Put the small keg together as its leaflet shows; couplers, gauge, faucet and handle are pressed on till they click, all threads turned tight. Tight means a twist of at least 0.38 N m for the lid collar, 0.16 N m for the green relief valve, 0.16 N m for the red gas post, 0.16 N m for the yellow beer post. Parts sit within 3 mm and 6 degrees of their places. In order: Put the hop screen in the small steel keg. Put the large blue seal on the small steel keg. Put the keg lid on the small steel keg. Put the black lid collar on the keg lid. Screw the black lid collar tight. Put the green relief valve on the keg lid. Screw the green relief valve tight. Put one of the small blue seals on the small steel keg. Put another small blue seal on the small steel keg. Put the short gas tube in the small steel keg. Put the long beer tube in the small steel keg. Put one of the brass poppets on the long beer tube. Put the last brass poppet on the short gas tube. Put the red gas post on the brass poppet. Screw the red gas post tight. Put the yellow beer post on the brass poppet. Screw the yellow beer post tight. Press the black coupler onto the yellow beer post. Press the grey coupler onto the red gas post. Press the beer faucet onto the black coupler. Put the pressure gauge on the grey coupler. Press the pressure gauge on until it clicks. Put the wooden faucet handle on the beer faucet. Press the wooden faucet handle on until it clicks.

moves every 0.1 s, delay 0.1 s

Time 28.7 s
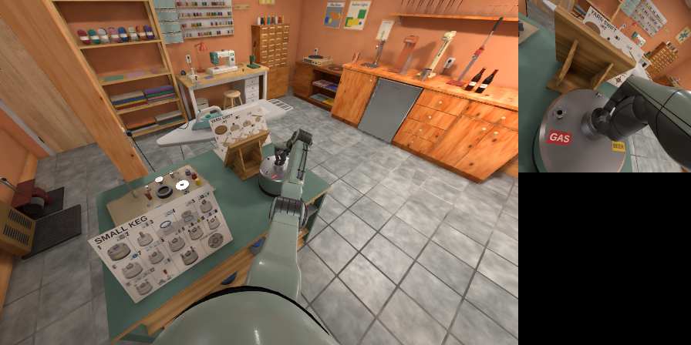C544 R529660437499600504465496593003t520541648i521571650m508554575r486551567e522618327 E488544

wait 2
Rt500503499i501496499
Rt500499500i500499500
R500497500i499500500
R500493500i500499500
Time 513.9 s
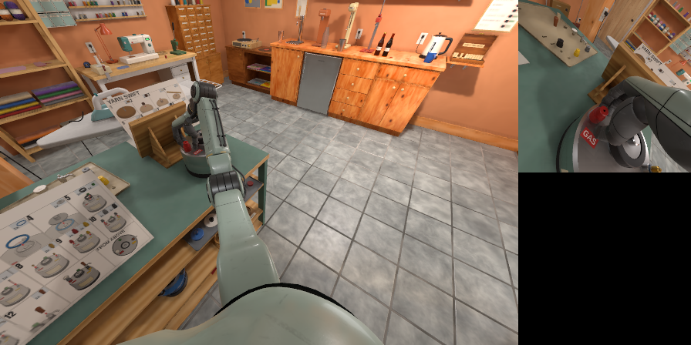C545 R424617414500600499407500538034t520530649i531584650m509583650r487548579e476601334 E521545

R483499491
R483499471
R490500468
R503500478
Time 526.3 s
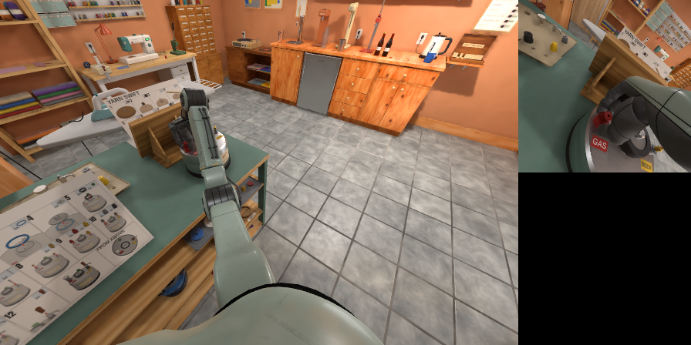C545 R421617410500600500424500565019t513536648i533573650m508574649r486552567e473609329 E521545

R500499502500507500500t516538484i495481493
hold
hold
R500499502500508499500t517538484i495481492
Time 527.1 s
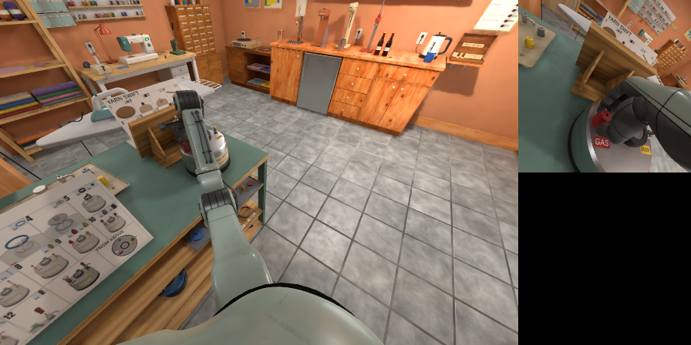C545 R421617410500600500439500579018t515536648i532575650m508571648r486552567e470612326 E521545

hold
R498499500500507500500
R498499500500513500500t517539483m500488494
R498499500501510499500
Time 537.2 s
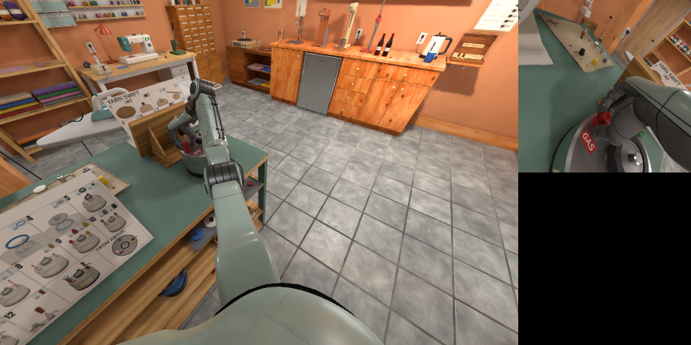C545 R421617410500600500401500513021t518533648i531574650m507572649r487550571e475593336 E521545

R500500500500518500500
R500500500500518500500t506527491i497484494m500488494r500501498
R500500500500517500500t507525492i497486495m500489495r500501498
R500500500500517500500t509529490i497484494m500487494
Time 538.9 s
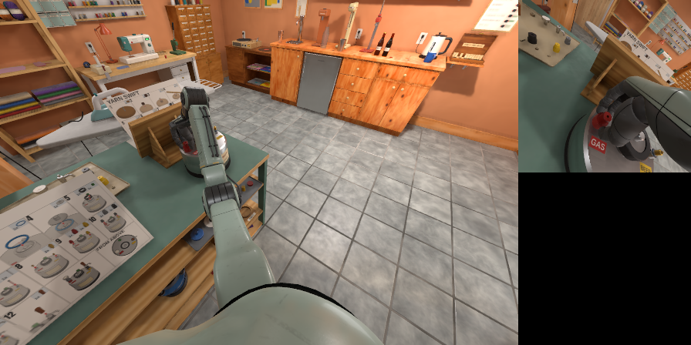C545 R421617410500600500421500561022t510533647i534574650m507573649r487551567e473608329 E521545

Rt501498500i500503500m500502500
Rt504494500i499508499m500509500r500499504
Rt507494501i498508500m501510500r500498506
R500500500t507497501i498505500m501507500r500499506
Rt504501501m501501500r500499507
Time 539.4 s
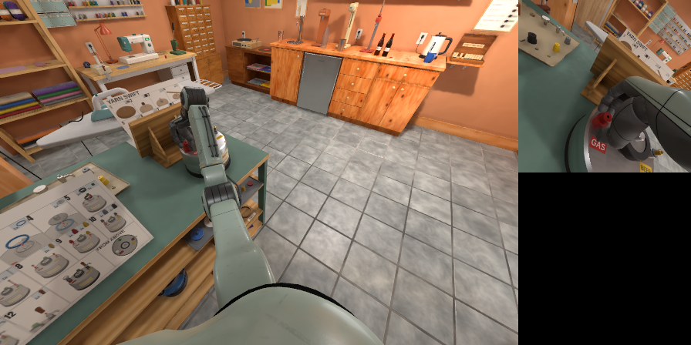C545 R421617410500600500421500561036t516527648i532582649m508582649r487550572e473608329 E521545

Rt502503501r500499506
Rr500499505
Ri499500500
hold
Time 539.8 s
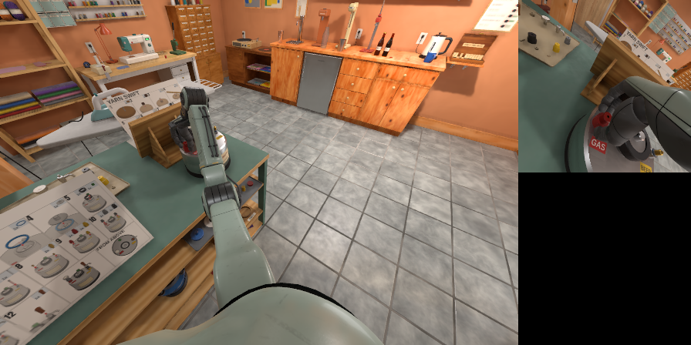C545 R421617410500600500421500561034t519530649i531583650m508582649r487548579e473608329 E521545

R500498500t501498500i500502501m500502501
R500487500t501497500m500503501
R500473500i500502500
R502462500
R505457501500501500500
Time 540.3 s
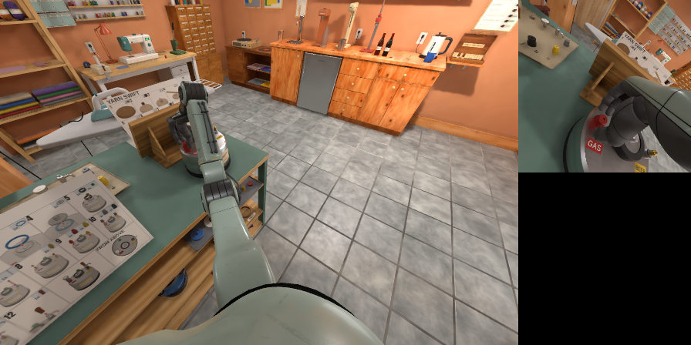C545 R421611410500600500421500561038t519527649i531585650m508585650r487548579e472604331 E521545

R508455502500502500500
R509455503500502500500
R509455503500502500500
R509458503500502500500
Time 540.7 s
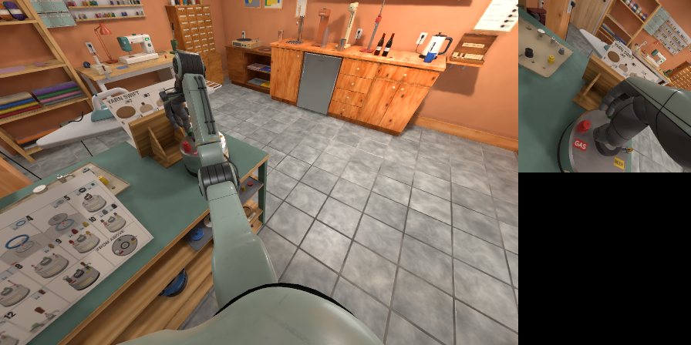C545 R424591411500600500422500563039t520527649i531585650m508585650r487548579e472591335 E521545

R508465502500502500500
R507472502500502500500
R505479502
R503485501
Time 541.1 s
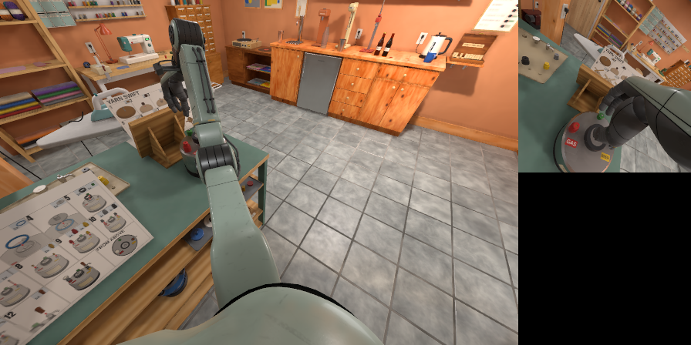C545 R427575412500600500424500565039t520527649i531585650m508585650r487548579e473578338 E521545

R501492500
hold
hold
hold
B503500505
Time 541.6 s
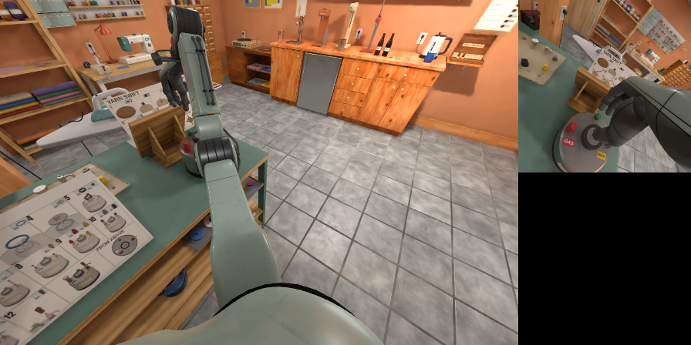C545 R428571412500600500424500565039t520527649i531585650m508585650r487548579e473574339 E521545

B509500513
B515500522
R499502502 B521501531
B526501539
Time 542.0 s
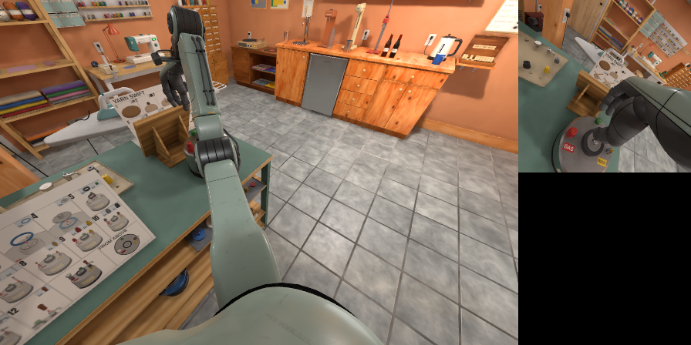C545 R428571412500600500424500565039t520527649i531585650m508585650r487548579e473574339 E521545

B531501544
R500500500 B535502550
R500500500 B539502556
B541502559
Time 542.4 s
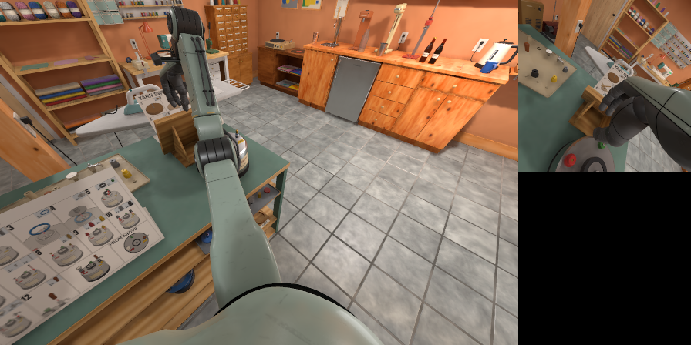C545 R428571412500600500424500565039t520527649i531585650m508585650r487548579e473574339 E521545

B543502561
B544503563
B544503564
R499500500 B543503561
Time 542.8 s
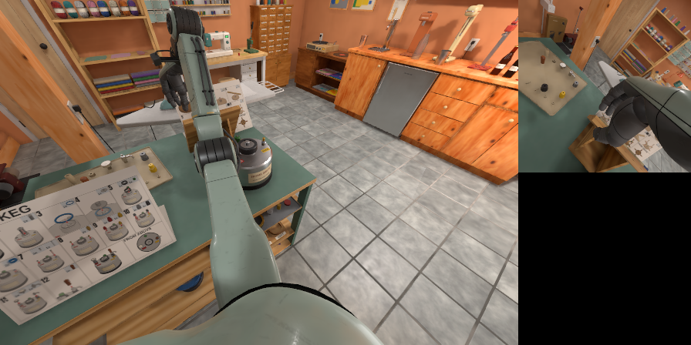C545 R427571412500600500424500565039t520527649i531585650m508585650r487548579e473574339 E521545

B541502557
B538502554
B534502551
B530502544
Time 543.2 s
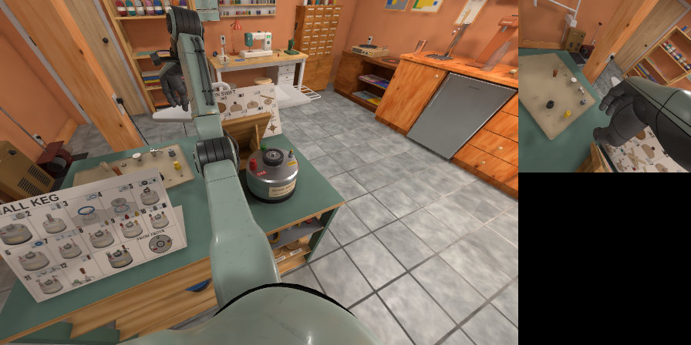C545 R427571412500600500424500565039t520527649i531585650m508585650r487548579e473574338 E521545

B526501536
R501499499 B521501528
R503499500 B514501521
B508501512
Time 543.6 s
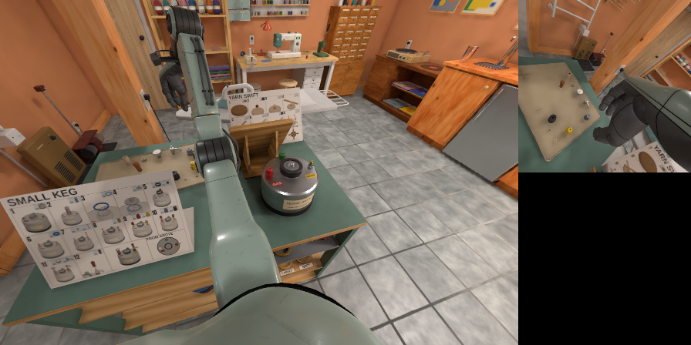C545 R427571412500600500424500565039t520527649i531585650m508585650r487548579e473574338 E521545

R500499499
R501499499
hold
hold
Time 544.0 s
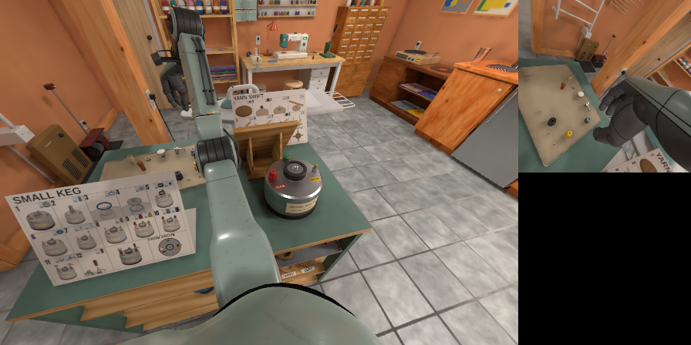C545 R428571412500600500424500565039t520527649i531585650m508585650r487548579e473574339 E521545

hold
R498516501 B500500500
R497533502
R496547503
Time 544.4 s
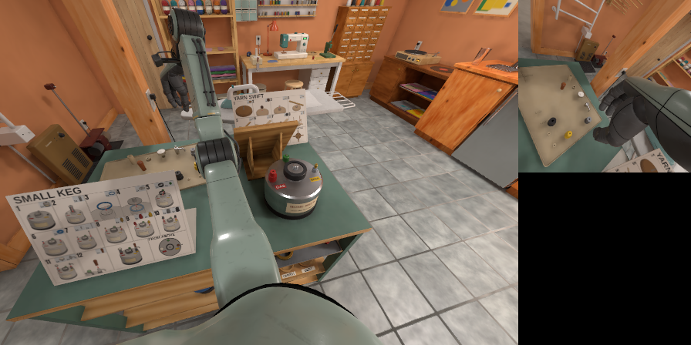C545 R428574413500600500424500565039t520527649i531585650m508585650r487548579e473577339 E521545

R495552503500501500500
R495554503
R495553503
R496553503
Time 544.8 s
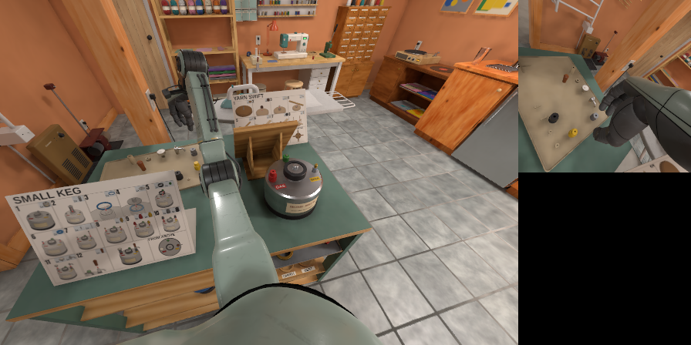C545 R426596414500600500425500566039t520527649i531585650m508585650r487548579e473593335 E521545

R496553503500501500500
R495553503
R495552503
R496546502
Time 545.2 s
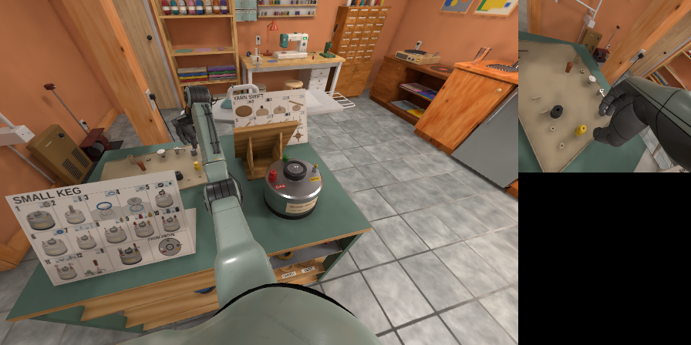C545 R423620415500600499425500567039t520527649i531585650m508585650r487548579e474607330 E521545

R497537501501501500500
R498527501
R499519500
R500509500
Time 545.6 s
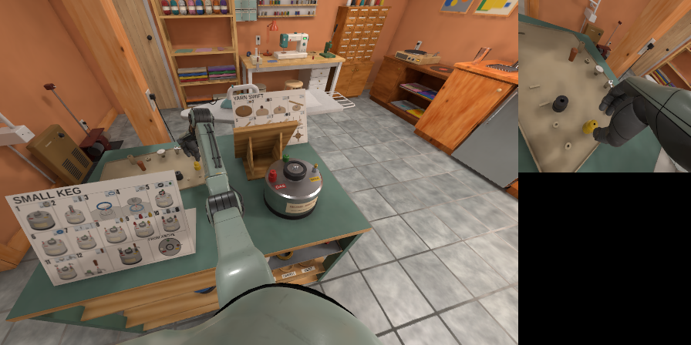C545 R422637416500600500426500567039t520527649i531585650m508585650r487548579e475615326 E521545

hold
R500499500
hold
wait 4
R500505500
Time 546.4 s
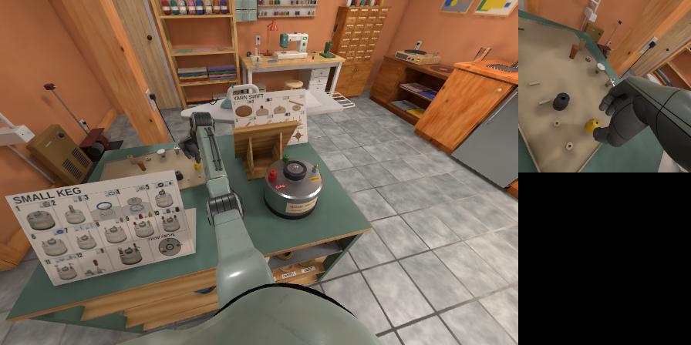C545 R422640416500600500426500567039t520527649i531585650m508585650r487548579e475617325 E521545

R500511500
R500516500
R500517500
R500516500
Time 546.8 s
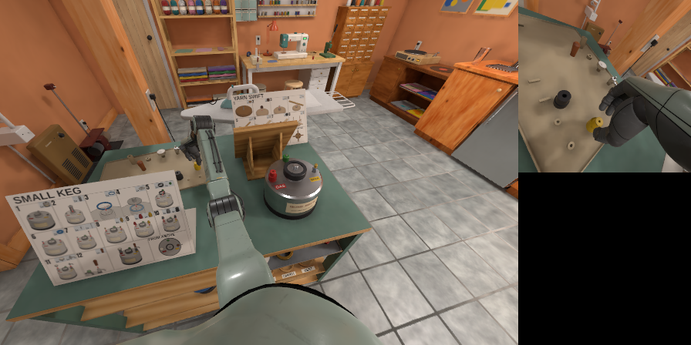C545 R422644416500600500426500567039t520527649i531585650m508585650r487548579e475618324 E521545

R501514500
R500510500
R500508500
hold
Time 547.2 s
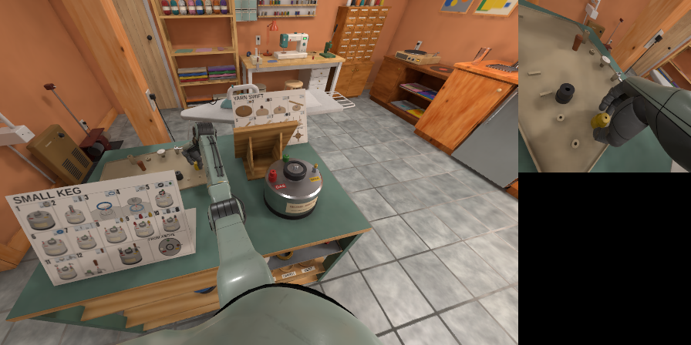C545 R422650416500600500426500567039t520527649i531585650m508585650r487548579e476621323 E521545

hold
hold
Rt500505500i500497500m500496500
Rt500506500i500495500m500494500
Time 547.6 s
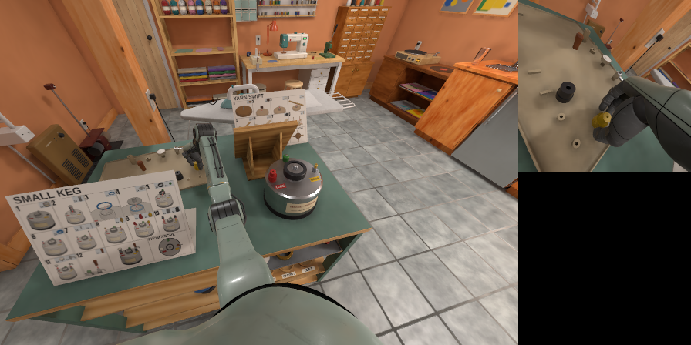C545 R422651416500600500426500567039t520527649i531585650m508585650r487548579e476621323 E521545

Rt500506500m500494500
Rt500505500i500495500m500494500
Rt500505500i500495500m500494500
Rt500501500i500495500m500494500
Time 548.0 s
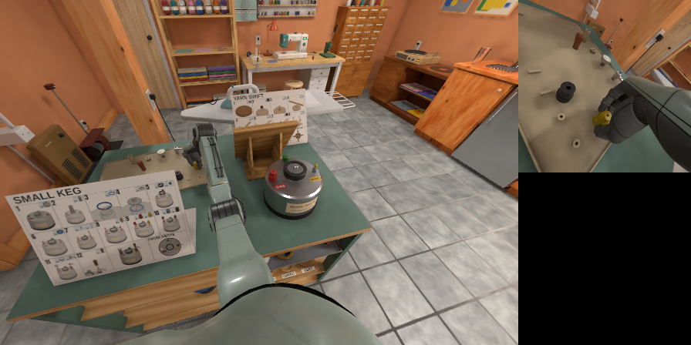C545 R422651416500600500426500567025t520534649i531579650m508577650r487548579e476621323 E521545

Rt500503499i500499500m500498499
Rt500509498i499498499m500497498r500500498
Rt501514496i499497498m499496497r500500496
Rt501514496i499495498m499494497
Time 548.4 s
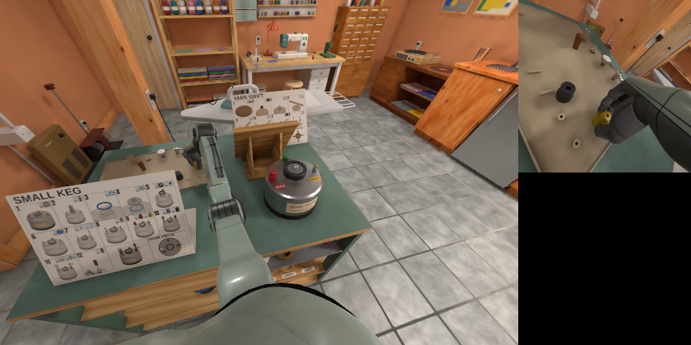C545 R422651416500600500426500567023t520535649i531578650m508576650r487548578e476621323 E521545

Ri499494498m500493497r500500497
Ri499493499r500500497
Rr500500497
Rr500501497
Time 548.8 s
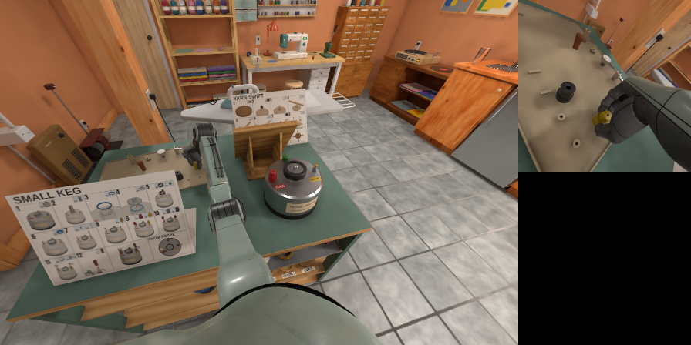C545 R422652416500600500426500567022t520536648i530578650m509576650r487549574e476621323 E521545

Rm499493498r500501497
R500494500
R500483500r500501497
R500477500
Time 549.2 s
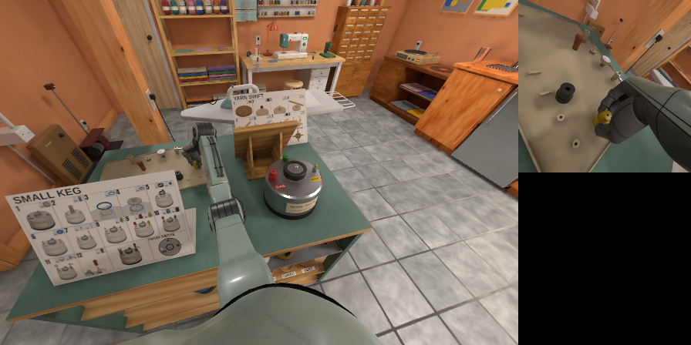C545 R422650416500600500426500567022t520536648i530578650m508576650r487550570e476621323 E521545

R500479500
R500487500r500502499
R500495500
hold
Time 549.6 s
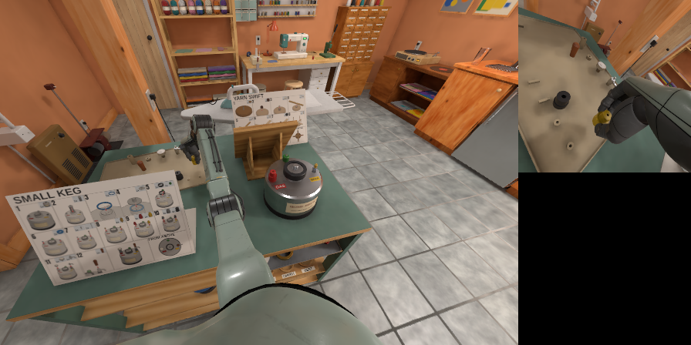C545 R422642416500600500426500567022t520536648i530578650m508576650r487552568e475618325 E521545

hold
R500498499
R500494500e500494500
R500489500e501488500
R501483500e501483500
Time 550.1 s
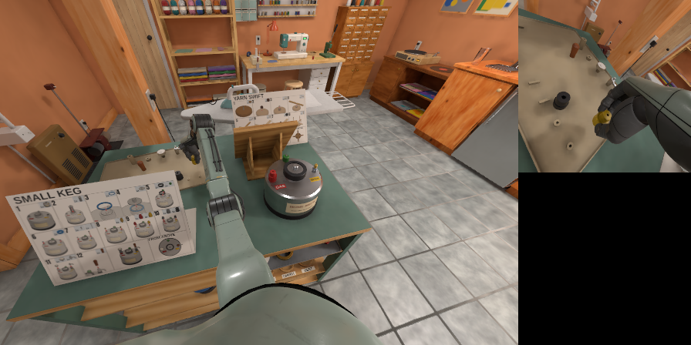C545 R422642416500600500426500567022t520536648i530578650m508576650r487552568e475617325 E521545

R501479499e500480501
R500474500e500477502
R500475500e500477502
R500479500e500479501
